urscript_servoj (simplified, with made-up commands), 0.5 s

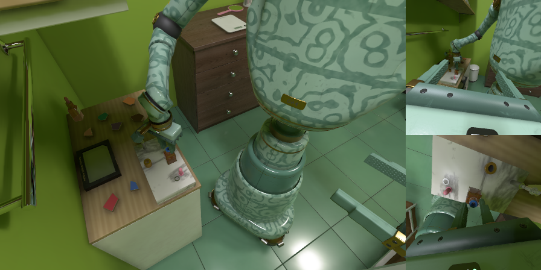R joints 12 46 -40 104 70 -97 61, 328 -294 111, -1 0 -100, 11 -99 0, 28. L joints 19 55 -34 105 -65 88 -126, 316 159 381, -27 -96 -7, -95 28 -12, 110. Torso joints 431. Base. Camera 584 51 676, -51 -38 -77, -60 80 -1
right: servoj([0.2133, 0.8079, -0.7063, 1.8194, 1.2304, -1.6855, 1.0711])
right: rq_move(191)
left: servoj([0.3266, 0.9584, -0.5900, 1.8313, -1.1386, 1.5371, -2.1924])
left: rq_move(0)
set_torso([0.431])
set_base([0.000, 0.000, 0.0000])

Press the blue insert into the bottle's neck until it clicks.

right: servoj([0.2193, 0.8150, -0.7041, 1.8314, 1.2457, -1.7011, 1.0813])
right: rq_move(255)
